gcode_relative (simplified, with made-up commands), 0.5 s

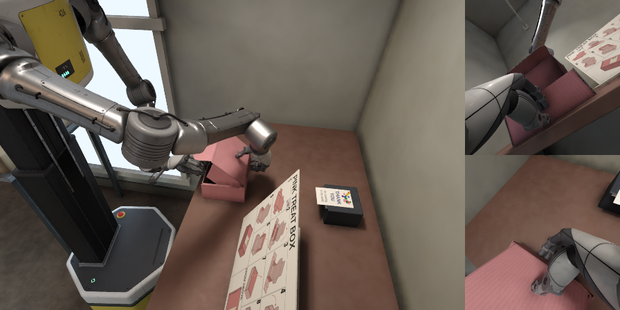R 655 -6 887, -61 42 -67, 78 16 -61, 57, tips 12 12 134, 25 86 135, 7 86 136, -12 86 132. L 484 4 811, 88 -10 -47, -47 5 -88, 13, tips 16 -36 135, 25 -64 136, 7 -65 135, -11 -66 131. Base. Camera 631 -760 1551, -3 76 -65, 100 3 -1

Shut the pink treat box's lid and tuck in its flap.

T1 G91 G1 X3.9 Y-0.2 Z-6.0 A-0.7 B5.2 C-2.1 S70.1
T1 M100 (thumb) -0.6 -2.8 -0.3
T1 M100 (index) 0.0 2.4 0.0
T1 M100 (middle) 0.0 2.4 0.0
T1 M100 (ring) 0.0 2.4 0.0
T2 G91 G1 X4.6 Y-1.1 Z0.4 A0.0 B0.0 C0.3 S15.4
T2 M100 (index) 0.3 -1.5 -0.2
